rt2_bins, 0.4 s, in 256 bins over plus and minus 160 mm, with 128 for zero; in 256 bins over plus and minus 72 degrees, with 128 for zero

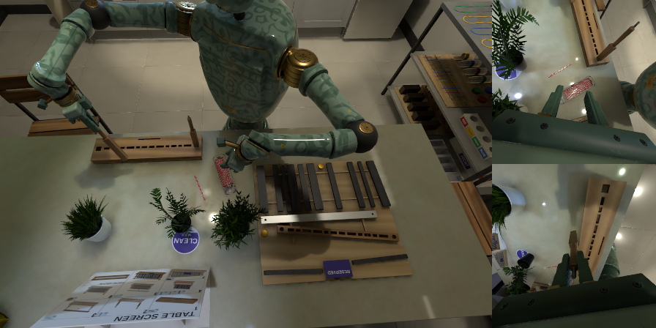R 581 -296 276, -2 24 -97, -57 -80 -19, 14. L 423 174 257, 6 -55 -84, -98 -21 7, 41. Base. Camera 755 450 1013, -41 -24 -88, -54 84 2

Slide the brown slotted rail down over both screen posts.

0 161 59 115 110 127 100 255 115 217 111 143 132 135 160 128 128 128
